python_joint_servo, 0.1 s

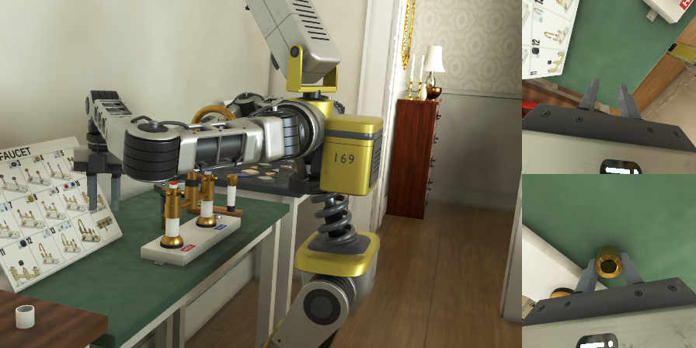R joints 91 27 -114 88 -89 67 1, 470 -118 29, 0 0 -100, 87 -50 0, 41. L joints 82 70 -74 114 -89 100 -30, 389 313 182, -1 0 -100, -96 -28 1, 35. Torso joints 401. Base. Camera -290 1269 502, 32 -92 -20, -94 -34 6
right.servo_j([1.587, 0.467, -1.986, 1.542, -1.546, 1.163, 0.017])
right.gripper.move(0.041)
left.servo_j([1.432, 1.215, -1.285, 1.981, -1.547, 1.737, -0.526])
left.gripper.move(0.035)
torso.move(0.401)
base.move(0.000, 0.000, 0.000)

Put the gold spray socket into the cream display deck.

right.servo_j([1.601, 0.472, -1.979, 1.553, -1.538, 1.176, 0.019])
right.gripper.move(0.031)
left.servo_j([1.432, 1.216, -1.285, 1.982, -1.547, 1.737, -0.526])
